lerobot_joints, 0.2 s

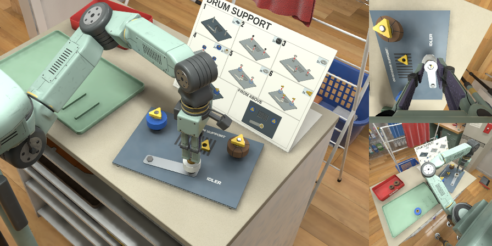R joints -6 116 73 103 61 99 -29, 496 -349 110, 0 -1 -100, -96 -28 0, 29. Torso joints 578. Base. Camera -75 -801 980, 52 44 -73, 65 -76 0
{"j1.pos": -6.3, "j2.pos": 115.5, "j3.pos": 72.7, "j4.pos": 103.5, "j5.pos": 61.0, "j6.pos": 98.9, "j7.pos": -29.5, "grip.pos": 24, "t1.pos": 578.3, "forward.pos": 0.0, "left.pos": 0.0, "turn_left.pos": 0.0}

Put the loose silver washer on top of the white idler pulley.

{"j1.pos": -7.6, "j2.pos": 114.9, "j3.pos": 72.9, "j4.pos": 105.1, "j5.pos": 61.2, "j6.pos": 98.6, "j7.pos": -29.4, "grip.pos": 0, "t1.pos": 578.4, "forward.pos": -0.2, "left.pos": -0.1, "turn_left.pos": 0.0}
